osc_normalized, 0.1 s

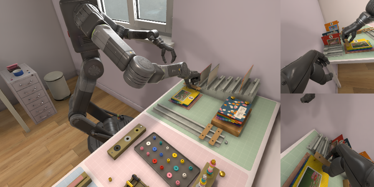R 523 -301 62, 26 -5 -96, 85 49 20, 10, tips 15 29 124, 15 63 125, 6 43 72, -10 40 64, -22 39 58. L 491 -41 116, -6 -37 -93, -80 58 -18, 31, tips 15 -24 124, 21 -70 125, 4 -69 125, -12 -70 122, -28 -72 109. Base. Camera 1 -998 644, 21 77 -60, 95 -31 -7

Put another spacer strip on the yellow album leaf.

[0.000, -0.002, -0.017, 0.000, 0.000, 0.000, 0.86, 0.000, 0.000, 0.000, 0.000, 0.000, 0.000, 0.000, 0.000, 0.000, 0.000, 0.000, 0.000, 0.000, 0.000, 0.000, 0.000, 0.000, 0.000, 0.000, 0.000, 0.000, 0.35, 0.000, 0.000, 0.000, 0.000, 0.000, 0.000, 0.000, 0.000, 0.000, 0.000, 0.000, 0.000, 0.000, 0.000, 0.000, 0.000, 0.000, 0.000]
